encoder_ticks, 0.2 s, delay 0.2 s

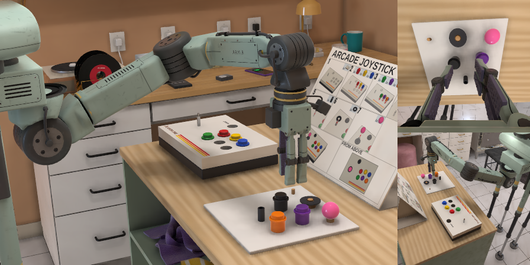R joints -2 113 87 81 -113 -97 106, 643 -371 104, -1 0 -100, -13 -99 0, 42. Torso joints 584. Base. Camera -41 -1439 602, 39 87 -31, 90 -43 -5
2029,3334,3034,2966,766,945,3256,42,584,0,0,2048

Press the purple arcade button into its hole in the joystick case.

2114,3306,3062,2898,801,957,3257,42,584,0,0,2048
